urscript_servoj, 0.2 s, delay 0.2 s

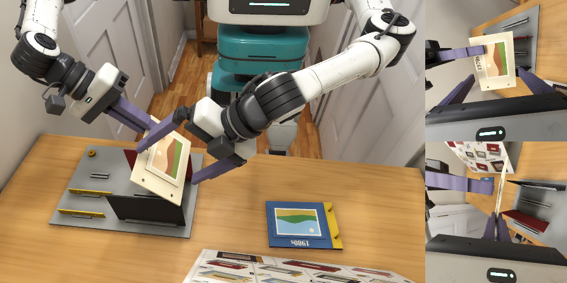R joints 111 62 -113 85 143 -74 13, 492 -238 224, 0 69 -72, 0 -72 -69, 6. L joints 92 -2 -86 48 -59 60 42, 566 -194 220, 0 -72 -70, 0 70 -72, 128. Torso joints 374. Base. Camera 902 -75 686, -65 -7 -76, -8 100 -2
servoj([1.9439, 1.0763, -1.9644, 1.4786, 2.4911, -1.2907, 0.2350]) # right
rq_move(243) # right
servoj([1.6021, -0.0409, -1.5019, 0.8332, -1.0298, 1.0473, 0.7408]) # left
rq_move(0) # left
set_torso([0.374])
set_base([0.000, 0.000, 0.0000])

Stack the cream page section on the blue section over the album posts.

servoj([1.9442, 1.0771, -1.9639, 1.4798, 2.4917, -1.2897, 0.2345]) # right
rq_move(255) # right
servoj([1.5778, -0.0931, -1.5088, 0.7768, -1.0368, 1.0285, 0.7220]) # left
set_base([0.000, 0.000, 0.0002])
